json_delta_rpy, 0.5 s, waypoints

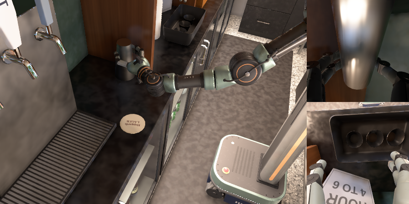R 657 -237 182, 0 0 -100, 0 100 0, 126, tips 0 -75 146, 12 74 147, -12 74 147. L 746 319 127, 82 -57 0, 57 82 0, 58, tips 0 39 145, 12 -37 147, -12 -35 147. Camera 308 1144 783, 24 -66 -71, -92 -39 5

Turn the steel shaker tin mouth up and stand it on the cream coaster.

{"right": {"position": {"x": -0.1, "y": 0.1, "z": 0.0}}, "left": {"position": {"x": -18.7, "y": 28.4, "z": 10.7}, "rotation": {"roll": 0.3, "pitch": 0.1, "yaw": 5.3}, "grip": 0.34, "thumb": {"thumb_x": 0.0, "thumb_y": -28.3, "thumb_z": -7.4}, "index": {"index_x": 0.0, "index_y": 21.8, "index_z": -4.9}, "middle": {"middle_x": 0.0, "middle_y": 20.8, "middle_z": -4.9}}}
